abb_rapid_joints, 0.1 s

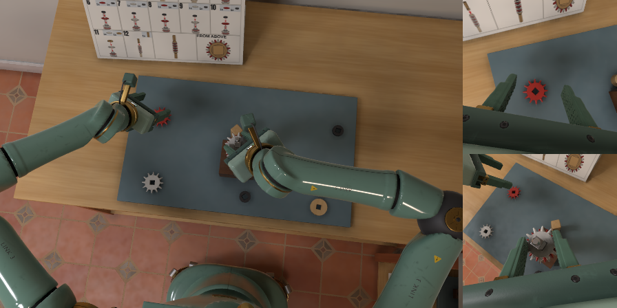R joints 110 27 -94 115 -128 72 28, 498 12 222, 41 41 -81, 73 -69 2, 39. L joints 115 52 -124 102 -115 40 22, 598 243 109, 50 -27 -82, -46 -89 1, 70. Torso joints 278. Base. Camera 274 -21 1125, 21 5 -98, 13 -99 -2
T_ROB_R: MoveAbsJ [109.8,27.5,-94.3,114.9,-127.9,71.8,27.5], vmax, fine, tool0;
T_ROB_R: g_MoveTo 39.1;
T_ROB_L: MoveAbsJ [114.6,51.6,-124.3,102.4,-115.0,40.1,22.3], vmax, fine, tool0;
T_ROB_L: g_MoveTo 69.9;
Set_torso [278.5];
Set_base [0.0,0.0,0.0];

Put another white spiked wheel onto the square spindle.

T_ROB_R: MoveAbsJ [110.1,27.2,-94.5,114.8,-127.9,72.2,27.4], vmax, fine, tool0;
T_ROB_R: g_MoveTo 70.1;
